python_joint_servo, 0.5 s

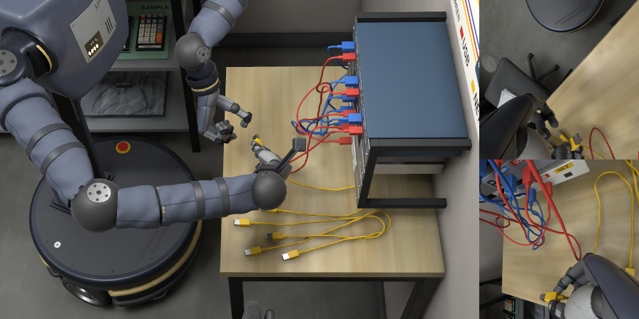R joints 84 30 -97 71 -43 70 -140, 513 -31 104, -78 56 -28, 54 36 -76, 0, tips 15 37 123, 16 59 125, 7 45 63, -10 42 56, -22 42 51. L joints 103 15 -105 117 69 -68 -55, 472 -24 122, 85 3 -52, 47 38 80, 15, tips 17 -25 106, 17 -68 108, 6 -43 74, -10 -40 66, -21 -39 59. Torso joints 645. Camera 886 -827 1394, -26 49 -84, 90 43 -3
right.servo_j([1.464, 0.531, -1.698, 1.244, -0.759, 1.216, -2.442])
right.gripper.move(0.000)
right.move_thumb(0.015, 0.037, 0.123)
right.move_index(0.016, 0.059, 0.125)
right.move_middle(0.007, 0.045, 0.063)
right.move_ring(-0.010, 0.042, 0.056)
right.move_little(-0.022, 0.042, 0.051)
left.servo_j([1.798, 0.268, -1.833, 2.043, 1.203, -1.184, -0.967])
left.gripper.move(0.015)
left.move_thumb(0.017, -0.025, 0.106)
left.move_index(0.017, -0.068, 0.108)
left.move_middle(0.006, -0.043, 0.074)
left.move_ring(-0.010, -0.040, 0.066)
left.move_little(-0.021, -0.039, 0.059)
torso.move(0.645)

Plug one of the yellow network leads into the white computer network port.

right.servo_j([1.425, 0.718, -1.717, 1.421, -0.686, 1.047, -2.250])
right.move_thumb(0.019, 0.068, 0.108)
right.move_index(0.023, 0.027, 0.108)
right.move_middle(0.007, 0.045, 0.062)
right.move_little(-0.021, 0.042, 0.051)
left.servo_j([1.724, 0.317, -1.795, 2.060, 1.116, -1.166, -0.687])
left.gripper.move(0.016)
left.move_index(0.018, -0.068, 0.108)
left.move_middle(0.006, -0.044, 0.074)
torso.move(0.648)
